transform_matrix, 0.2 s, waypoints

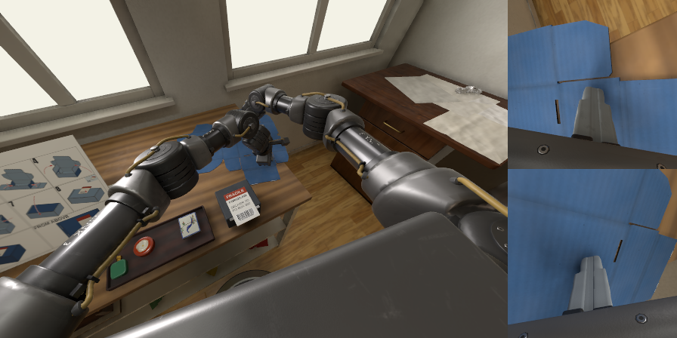R 799 -194 818, 56 6 -82, 75 39 54, 0. L 567 -246 818, 24 -41 -88, -82 39 -41, 0. Base. Head -18 52. Camera 120 -24 1366, 59 -19 -78, -31 -95 0
right matrix: -0.352 0.748 0.563 0.799 0.920 0.386 0.063 -0.194 -0.170 0.541 -0.824 0.818; gripper: 0.000
left matrix: -0.510 -0.825 0.244 0.567 -0.825 0.390 -0.408 -0.246 0.242 -0.410 -0.879 0.818; gripper: 0.000
base: 0.000 0.000 0.000
head: -0.317 0.899

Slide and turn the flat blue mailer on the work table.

right matrix: -0.357 0.752 0.554 0.798 0.919 0.388 0.065 -0.192 -0.166 0.533 -0.830 0.816
left matrix: -0.507 -0.827 0.243 0.570 -0.828 0.390 -0.402 -0.243 0.238 -0.405 -0.883 0.815
base: 0.000 0.000 0.001
